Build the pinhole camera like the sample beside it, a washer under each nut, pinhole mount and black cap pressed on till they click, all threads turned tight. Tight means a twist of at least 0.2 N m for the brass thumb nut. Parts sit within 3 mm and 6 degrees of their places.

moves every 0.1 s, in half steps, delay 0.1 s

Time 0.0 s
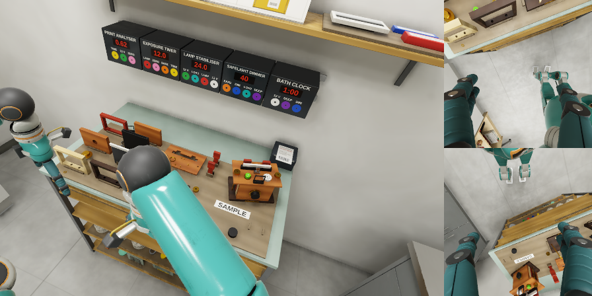C543 R482622303501600501425500566126t500425646i512574647m488574647e527586246 L399638353499600501575501434126t500575645i512426647m488426647e338599316

hold
B503501503
B511505510
B523510519
B534516529
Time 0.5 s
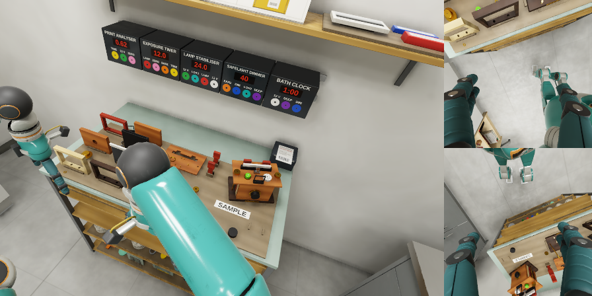C543 R482622306501600501423500564126t500425646i512574647m488574647e527586249 L398638355499600501577501436126t500575645i512426647m488426647e337599317

B543521537
B550524544
B555527548
B558528551
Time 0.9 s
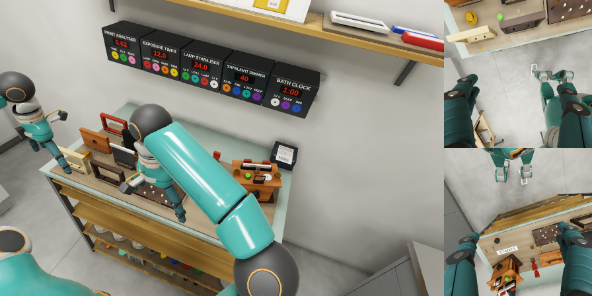C543 R478622333501600501416500555126t500425646i512574647m488574647e529586278 L389638372499600501583501445126t500575645i512426647m488426647e333599326

B558529552
B556528550
B553526546
B547523541
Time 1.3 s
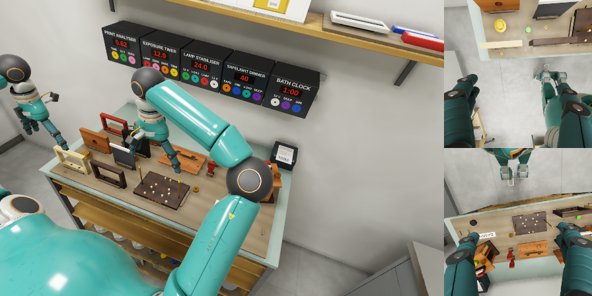C543 R468622368500600501409500542126t500425646i512574647m488574647e527586320 L374638392499600500591501458126t500575645i512426647m488426647e326599338

B539519534
B529513526
B518508517
hold
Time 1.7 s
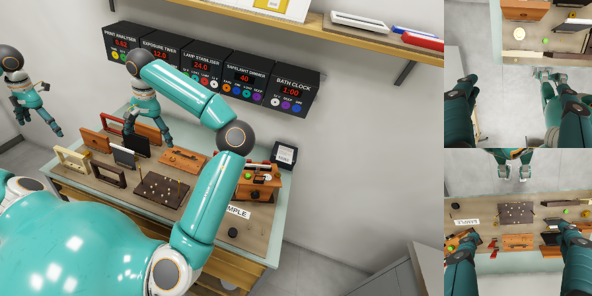C543 R459622388500600500405500533126t500425646i512574647m488574647e521586349 L363639404499600500594501467126t500575645i512426647m488426647e320599345

hold
hold
hold
hold
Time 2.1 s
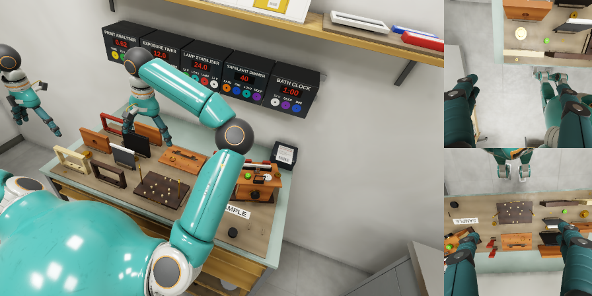C543 R458622388500600501405500532126t500425646i512574647m488574647e521586352 L362638403499600500595501467126t500575645i512426647m488426647e319599346

hold
hold
hold
L500474500
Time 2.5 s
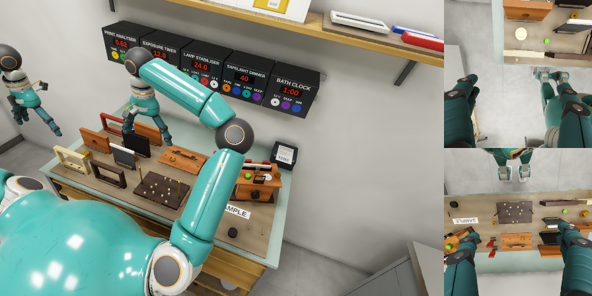C543 R458622388500600501405500532126t500425646i512574647m488574647e521586352 L362638403499600500595501467126t500575645i512426647m488426647e319599346

L500450500
L500442500
L500450500
L500470500
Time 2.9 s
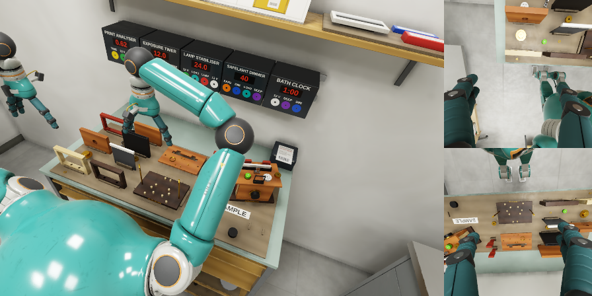C543 R458622388500600501405500532126t500425646i512574647m488574647e521586352 L362628403499600500595501468126t500575645i512426647m488426647e320597347

hold
hold
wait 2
L498502501499498498500
L495502504500494497500
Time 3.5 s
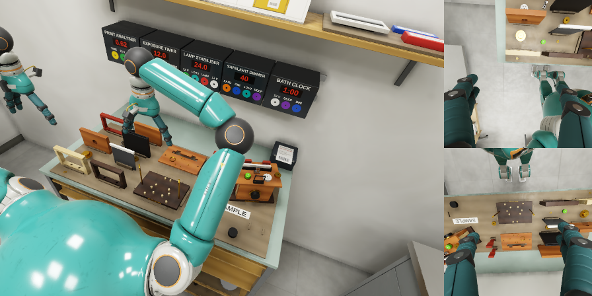C543 R458622388500600501405500532126t500425646i512574647m488574647e521586352 L362626403499600500595501467126t500575645i512426647m488426647e321596348

L492504506501488494500e491512502
L490506507500484493500e485520506
L489510508498480491500e481526512
L488512514497476490500e481528514
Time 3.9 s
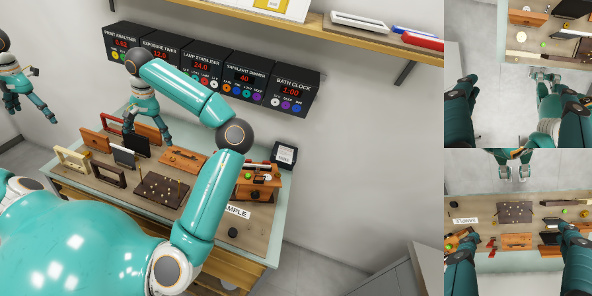C543 R458622388500600501405500532126t500425646i512574647m488574647e521586352 L361627405503600500597497475126t500575645i512426647m488426647e320598348

L489514516496472488500e480532517
L492516519495470486500e480536523
L494520522493468488500e482540529
L499522526492466489500e486540535
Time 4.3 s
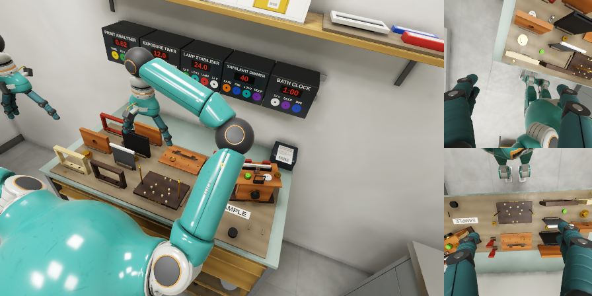C543 R458622388500600501405500532126t500425646i512574647m488574647e521586352 L359630408512599499599488495126t500575645i512426647m488426647e315605352

L506522528490466490500e490540540
L514520529488466491500e495538546
L520520530487466492500e500534550
L526518531486466495500e505530554
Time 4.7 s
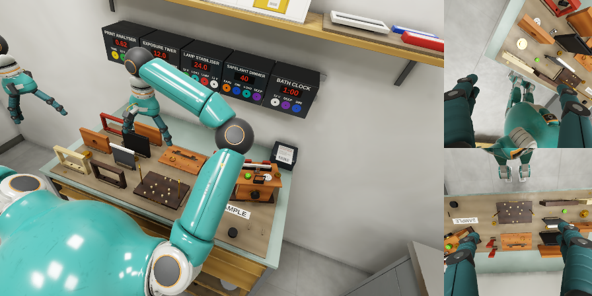C543 R458622388500600501405500532126t500425646i512574647m488574647e521586352 L360634413521598496596480521126t500575645i512426647m488426647e313614361

L534514532486466498500e512522556
L540508530487466502500e520514557
L543504528486466505500e526510555
L545500527489466508500e529502553
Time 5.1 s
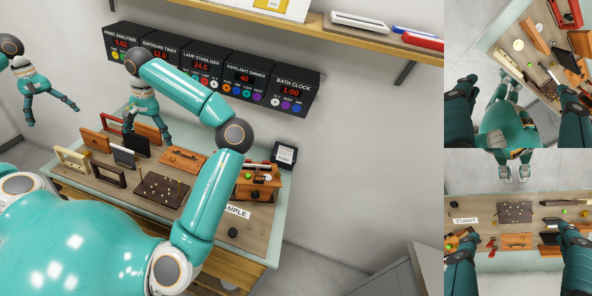C543 R458622388500600501405500532126t500425646i512574647m488574647e521586352 L367638420524597492587482547126t500575645i512426647m488426647e316619372

L548494524490468510500e533490548
L548490521494468512500e534484542
L545486517495466514500e535480537
L541484515496466515500e536474531
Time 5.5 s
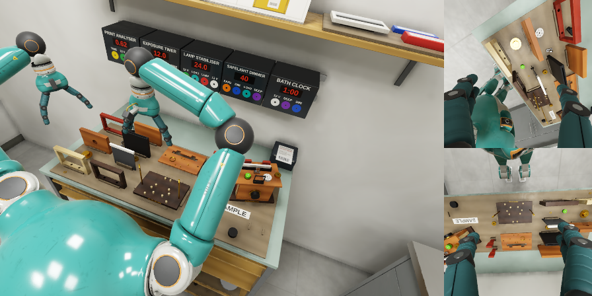C543 R458622388500600501405500532126t500425646i512574647m488574647e521586352 L377637425520598490573492568126t500575645i512426647m488426647e323617383

L538480511499468516500e536470525
L534478509504470515500e534468519
L530478507505470514500e530470513
L525478504504474512500e529466508
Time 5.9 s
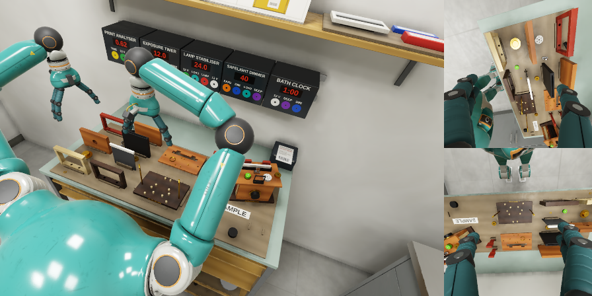C543 R458622388500600501405500532126t500425646i512574647m488574647e521586352 L385633428511599493555500583126t500575645i512426647m488426647e330611389

L520478503504476512500e525472506
L515480504504480509500e521476504
L512486503505484506500e516480501
L508488501504488505500e512484499
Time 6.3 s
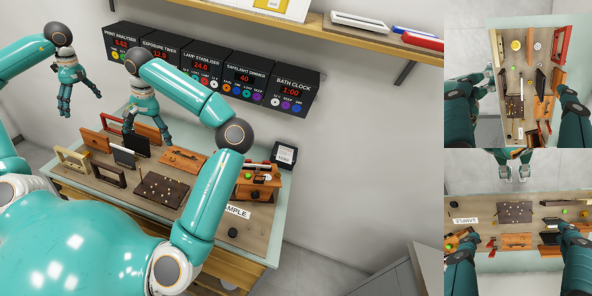C543 R458622388500600501405500532126t500425646i512574647m488574647e521585352 L389628429503600498539501592126t500575645i512426647m488426647e336605391

L504492499504492505500
hold
L502498499500498500500
hold
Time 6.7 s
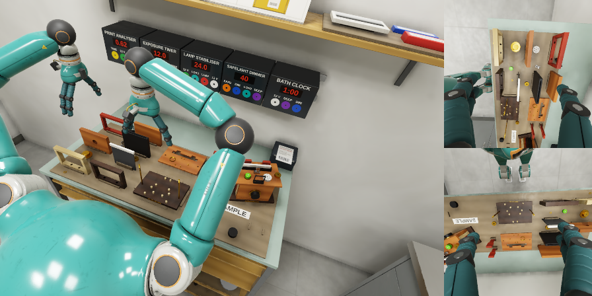C543 R458622388500600501405500532126t500425646i512574647m488574647e521586352 L390627429500600500533500594126t500575645i512426647m488426647e338603390

L500500500500500500500
hold
L500508513t500492500i500508500m500508500
L496522538t500488500i500512500m500512500
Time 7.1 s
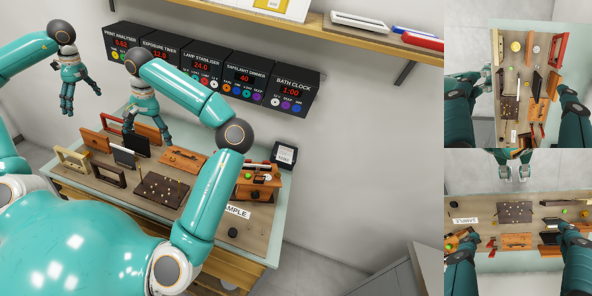C543 R458622388500600501405500532126t500425646i512574647m488574647e521586352 L390627429500600500533500595126t500575645i512426647m488426647e338603390

L493536565t500489500i500511500m500511500
L492548583t500491500i500511500m500511500
L490554594t500493500i500511500m500511500
L490556597t500494500i500511500m500511500
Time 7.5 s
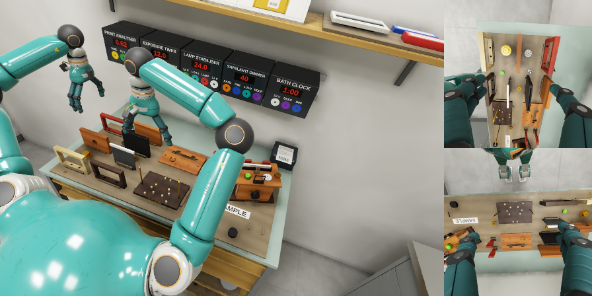C543 R458622388500600501405500532126t500425646i512574647m488574647e521586352 L389635444500600499533501594103t500561646i512441647m488441647e341605394

L490556597t500494500i500511500m500511500e539512533
L490558597t500494500i500511500m500511500e546514535
L491560592t500493500i500511500m500511500e550520537
L493566580503502500500t500492500i500511500m500511500
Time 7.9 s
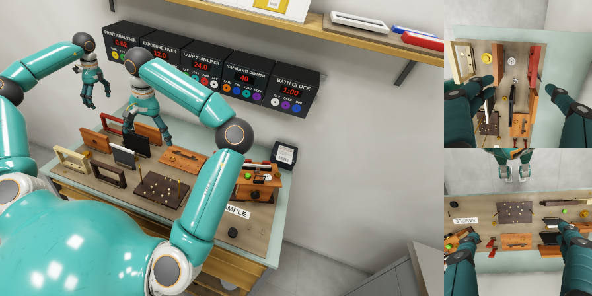C543 R458622388500600501405500532126t500425646i512574647m488574647e521586352 L387647465500600499533501594083t500554646i512454647m488454647e349608402

L495570564t500491500i500512500m500512500
L497572542t500491500i500512500m500512500
L498570524502500499500t500491500i500512500m500512500
L498564511t500491500i500507500m500507500
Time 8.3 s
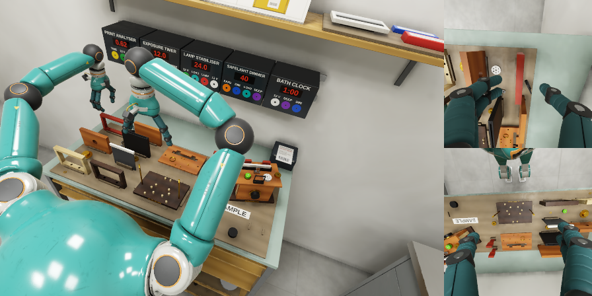C543 R458622388500600501405500532126t500425646i512574647m488574647e521586352 L385662476499600500534500594059t500544646i512467647m488467647e357615409

L501548504t500489500i500506500m500506500
L500524500t500488500i500504500m500504500
L500504500t500488500
Lt500491498i500509498m500509498
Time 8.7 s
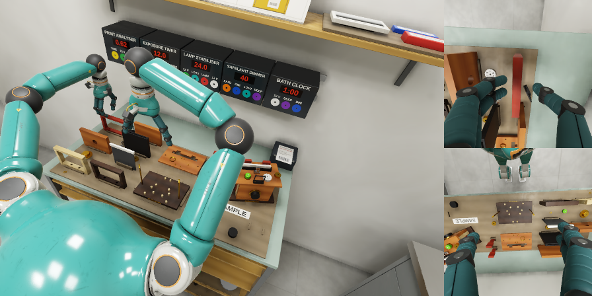C543 R458622388500600501405500532126t500425646i512574647m488574647e521586352 L385671477500600500534500594040t500531646i512475647m488475647e356619409

Lt500497500i500501500m500501500
L500506500t500498500
L497518500498498501500
L494528499t500499500
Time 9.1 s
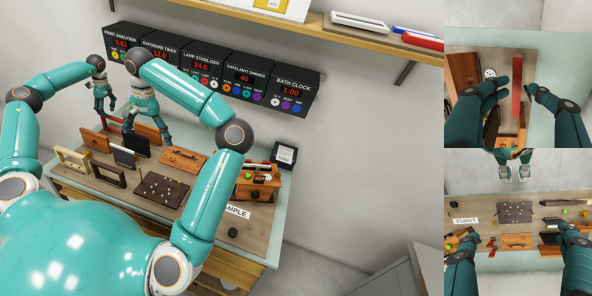C543 R458622388500600501405500532126t500425646i512574647m488574647e521586352 L385671477500600500534500594031t500526646i512477647m488477647e356619409

L497530500
L500526500
L500520500
L500514500
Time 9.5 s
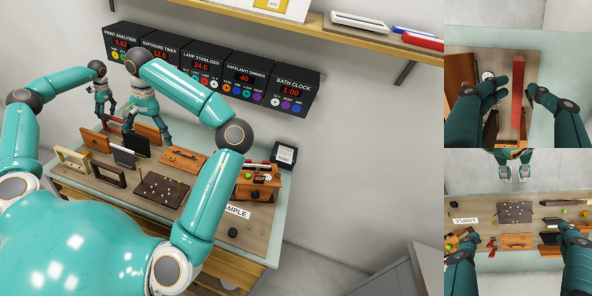C543 R458622388500600501405500532126t500425646i512574647m488574647e521586352 L385677477499600500533501594031t500525646i512476647m488476647e355621410

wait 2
L500500500
hold
Lt500492500i500508500m500508500
Lt500496499i500502499m500502499
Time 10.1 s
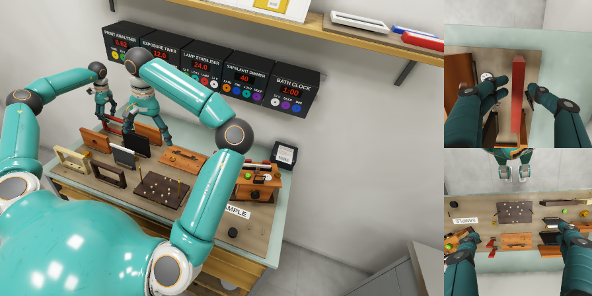C543 R458622388500600501405500532126t500425646i512574647m488574647e521586352 L385679477499600500533501594031t500525646i512476647m488476647e354622410

Lt500491497i500507498m500507498
Lt500495500i500506500m500506500
Lt500497501i500504501m500504501
Lt500501502i500503501m500503501
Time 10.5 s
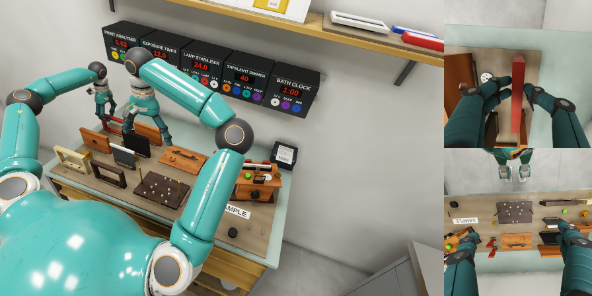C543 R458622388500600501405500532126t500425646i512574647m488574647e521586352 L385679477499600500533501594016t500517645i512483646m488483646e354622410

Lt500496499i500503499m500503499
Lt500488494i500508496m500508496
Lt500480490i500514494m500514494
Lm500514494
R513504498 L500486500t500481491i500515494m500515494
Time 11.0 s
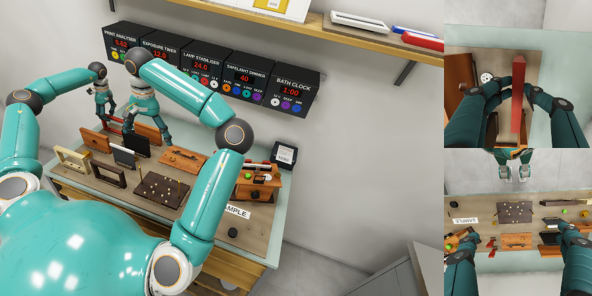C543 R458622388500600501405500532126t500425646i512574647m488574647e521586352 L385679477499600500533501594013t500515644i512485646m488485646e354622410

R540512493 L500458500
R568518487 L503430500
R590524483e578520467 L503416498
R600528483e583522458 L505410494
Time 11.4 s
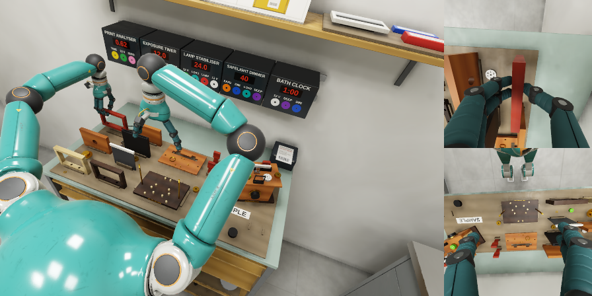C543 R468625386500600501405500532126t500425646i512574647m488574647e528588350 L385668477500600500533501594012t500515644i512485646m488485646e356619410

R604530482e584530455 L512408486
R604530482e579534451 L526414471
R604530482e573536448 L539428451
R603530481e565536444 L552442436
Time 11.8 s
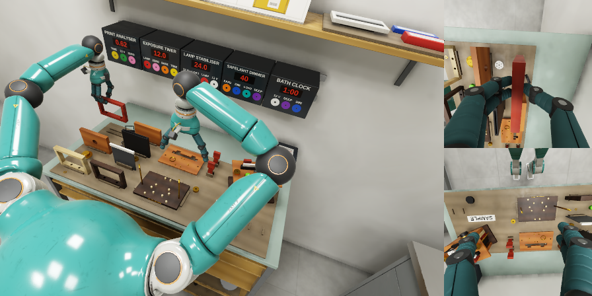C543 R491631383500600501405500532126t500425646i512574647m488574647e546594340 L389650473500600500533500594012t500515644i512485646m488485646e359612408

R603530481e560538440 L561460425
R603530481e555538439 L566474418e484476479
R601528482e548536437 L568476417e491474482
R601528482e542536439 L569476416
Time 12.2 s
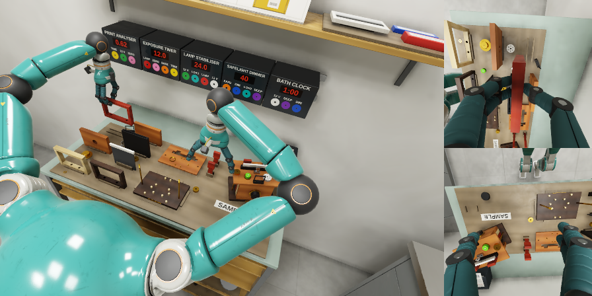C543 R513638379500600501405500532126t500425646i512574647m488574647e560602327 L402641457499600500533500594012t500515644i512485646m488485646e356606404

R604530482e536536438 L569478416
R604530482e529532438 L571478417
R601530482e524532442 L571480417
R590524483e517526452 L569478416
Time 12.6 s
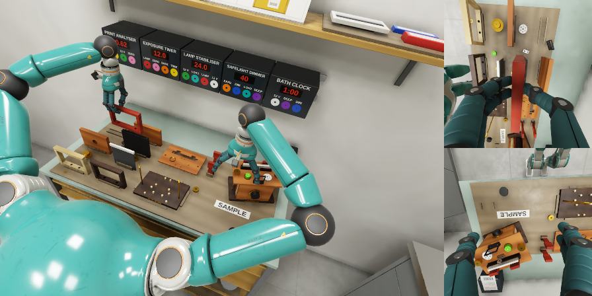C543 R535644375500600501405500532126t500425646i512574647m488574647e568610313 L417637439499600500533500594012t500515644i512485646m488485646e357600401

R572520489e510516463 L568476417
R548514491499500498500 L568478417
R522504496 L568478417
L569478419
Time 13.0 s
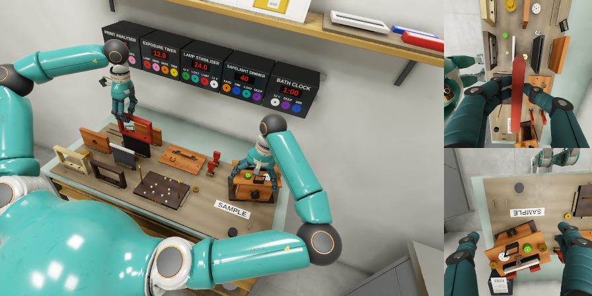C543 R549648372500600500405500532126t500425646i512574647m488574647e570614305 L432632421500600500533500594012t500515644i512485646m488485646e363595400

L571478417
L568482417
L566492418e554468482
L559510429500500500500
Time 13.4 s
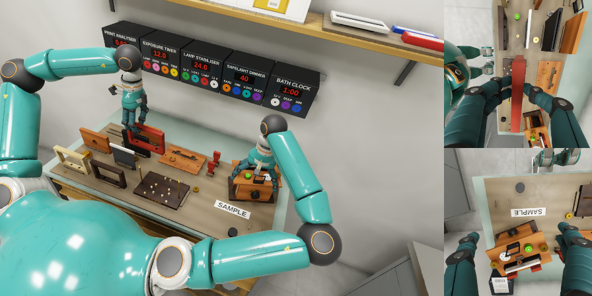C543 R549648372500600500405500532126t500425646i512574647m488574647e570614305 L447628403500600500533500594012t500514644i512485646m488485646e374589398

L547536445e541502505
L533558463e527524522
L518568481
L507568492
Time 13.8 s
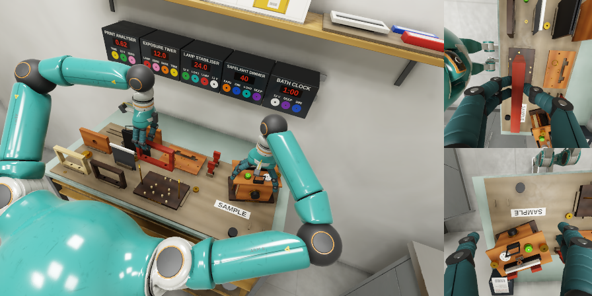C543 R549648372500600500405500532126t500425646i512574647m488574647e570614305 L457637392499600500533500594012t500515644i512485646m488485646e383588398

L500568497
L500566500
L500566503
L498568501
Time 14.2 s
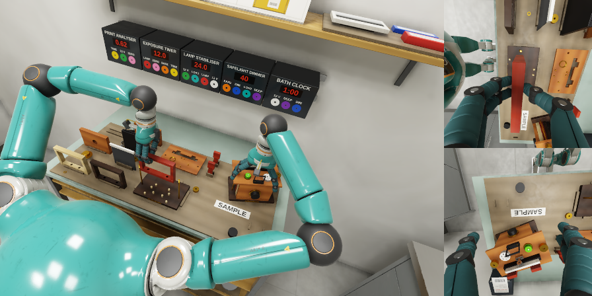C543 R549648372500600500405500532126t500425646i512574647m488574647e570614304 L457651391500600500533500594012t500515644i512485646m488485646e384593402

L500568500
L500564500
L500558500
L500544500e505510506
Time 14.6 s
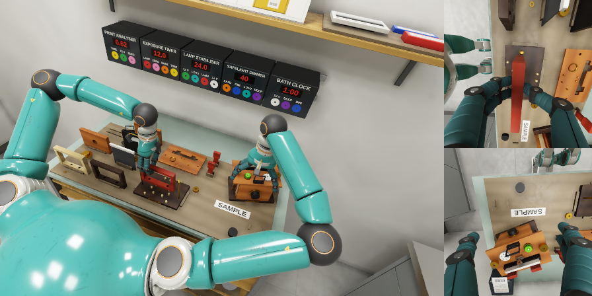C543 R549648372500600500405500532126t500425646i512574647m488574647e570614304 L457666392500600500533500594012t500515644i512485646m488485646e385599406

L500522500
hold
hold
L503502500496500498500
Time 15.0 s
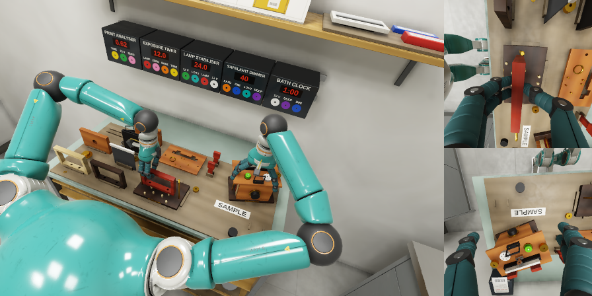C543 R549648372500600500405500532126t500425646i512574647m488574647e570614304 L457670392500600500533500594012t500515644i512485646m488485646e385600407

L505506504493500498500
L502510503493500498500
L501510502
L500510500500500500500
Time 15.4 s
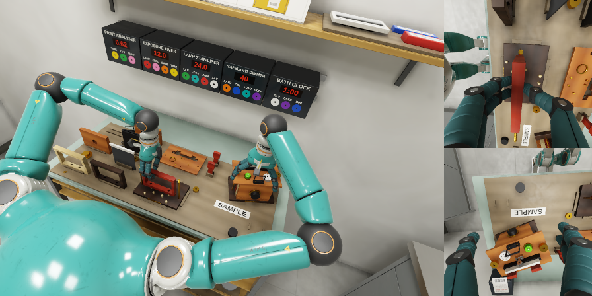C543 R549648372500600500405500532126t500425646i512574647m488574647e570614304 L458672392501600496533503594012t500514644i512485646m488485646e385602408

L500510500
L500512500
L500514500
L500510500
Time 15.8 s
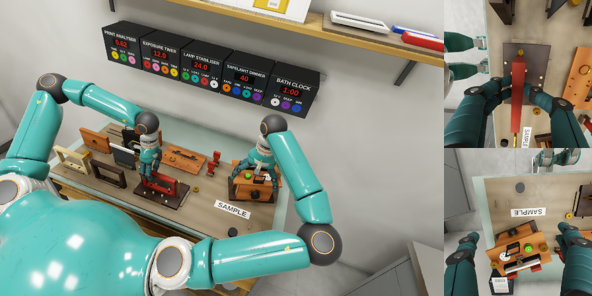C543 R549648372500600500405500532126t500425646i512574647m488574647e570614304 L458674392501600496533503594012t500515644i512485646m488485646e385603408

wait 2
Lt500486494i500511496m500512496
Lt500495498i500504499m500504499
Lt500501500i500499500m500499500
Lt500502500i500498500m500498500
Lt500503500i500497500m500497500
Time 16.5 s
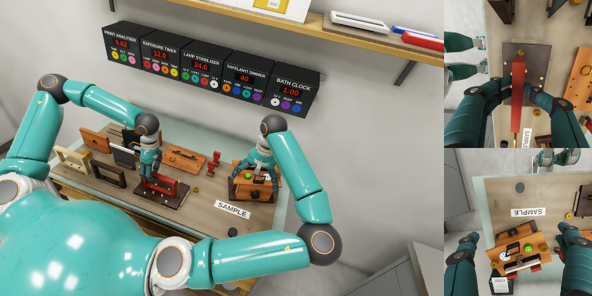C543 R549648372500600500405500532126t500425646i512574647m488574647e570614304 L458675392501600496533503594015t500516645i512484646m488484647e386603409

Lt500504500i500496500m500496500
hold
Lt500503500i500497500m500497500
Lt500502500
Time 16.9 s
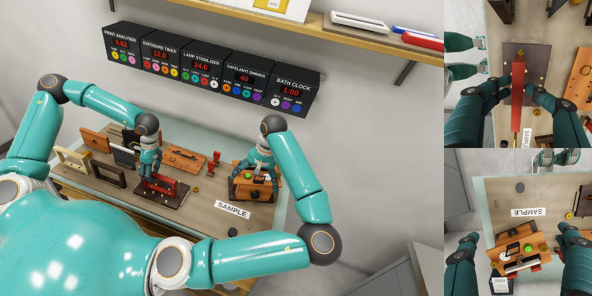C543 R549648372500600500405500532126t500425646i512574647m488574647e570614304 L458675392501600496533503594024t500520645i512480646m488480647e386603409

Lt500502501
L500498500i500499500m500499500
L500484500
L500468500t500501500
L500462500
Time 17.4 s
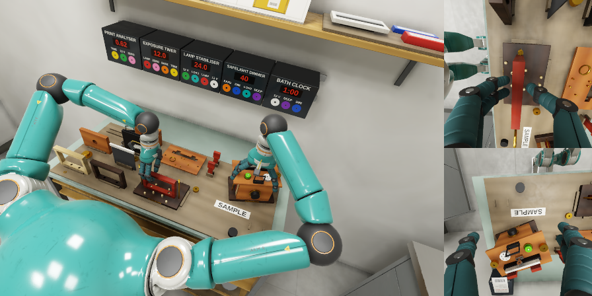C543 R549648372500600500405500532126t500425646i512574647m488574647e570614304 L458673392501600497533503594027t500522646i512479646m488478647e385603408

L500466500
L500480500
hold
hold
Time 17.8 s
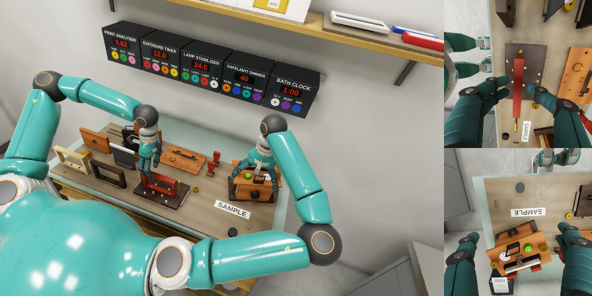C543 R549648372500600500405500532126t500425646i512574647m488574647e570614304 L458667392501600496533503594028t500523645i512478646m488478647e384601407

hold
Lt500504501i500495501m500495501
Lt500525503i500475503m500475503
Lt500553497i500451499m500446498
Lt500567484i500433486m500438489
Lt500555479i500441479m500443480
